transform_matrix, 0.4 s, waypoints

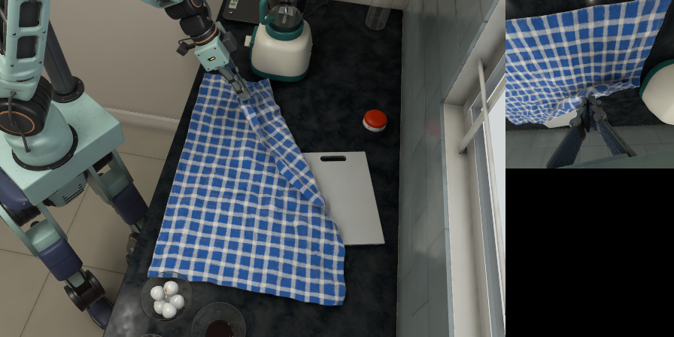R 255 438 137, 43 24 -87, -66 75 -12, 2. Camera 818 -171 1029, -36 42 -83, 73 68 3
matrix: -0.622 -0.656 0.428 0.255 -0.622 0.746 0.239 0.438 -0.476 -0.118 -0.872 0.137; gripper: 0.002

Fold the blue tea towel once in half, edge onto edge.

matrix: -0.694 -0.472 0.543 0.206 -0.506 0.857 0.099 0.364 -0.512 -0.206 -0.834 0.107; gripper: 0.000
